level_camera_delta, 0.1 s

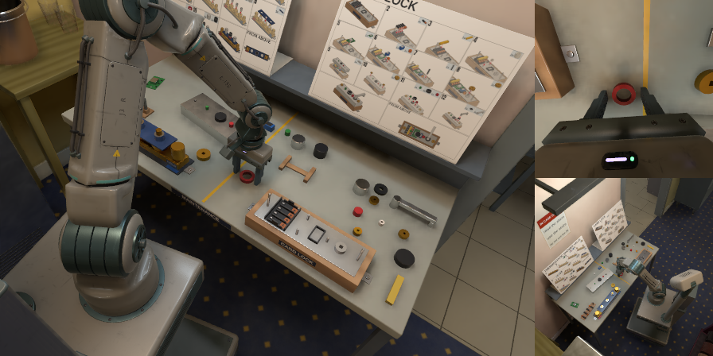R 22 731 655, 0 100 0, -83 0 55, 59. Base. Camera 745, 8 75 66, 99 -11 0

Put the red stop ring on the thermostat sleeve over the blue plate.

R500500500500500500472 B500500500
